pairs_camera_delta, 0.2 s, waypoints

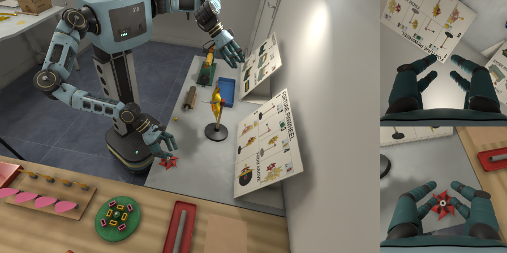R -84 103 851, 64 70 31, -40 65 -64, 25, tips 19 -20 131, 19 21 131, -19 20 131, -19 -21 131. L 191 -262 844, 60 75 27, -7 -28 96, 25, tips 19 21 131, 19 -20 131, -19 -21 131, -19 21 131. Base. Camera 1535, 6 -69 -73

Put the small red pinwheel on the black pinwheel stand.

R: position x=+0 y=+6 z=+7 grip=+1 thumb thumb_x=+0 thumb_y=+0 thumb_z=+0 index index_x=+0 index_y=+0 index_z=+1 middle middle_x=+0 middle_y=+0 middle_z=+0 ring ring_x=+0 ring_y=+0 ring_z=+0 | L: position x=+0 y=+0 z=+0 index index_x=+0 index_y=+0 index_z=+0 middle middle_x=+0 middle_y=+0 middle_z=+0 ring ring_x=+0 ring_y=+0 ring_z=+0 | base forward=+0 left=+0 turn_left=+0.0
